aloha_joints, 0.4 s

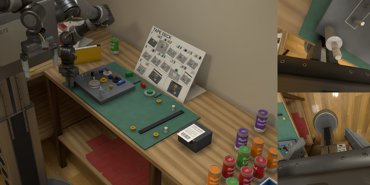R joints 130 6 -86 128 -69 35 -141, 315 -30 534, 0 0 -100, 0 -100 0, 110. L joints -32 59 -103 101 53 -32 -12, -178 406 23, 0 0 -100, 97 25 0, 13. Torso joints 928. Base. Camera 1506 -687 1335, -59 57 -57, 70 72 0
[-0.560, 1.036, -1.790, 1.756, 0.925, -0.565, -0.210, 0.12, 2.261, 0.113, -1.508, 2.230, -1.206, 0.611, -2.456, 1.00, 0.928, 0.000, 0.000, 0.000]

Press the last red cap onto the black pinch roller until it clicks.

[-0.586, 1.064, -1.795, 1.818, 0.976, -0.567, -0.254, 0.00, 2.260, 0.114, -1.509, 2.230, -1.206, 0.610, -2.457, 1.00, 0.928, 0.000, 0.000, 0.000]
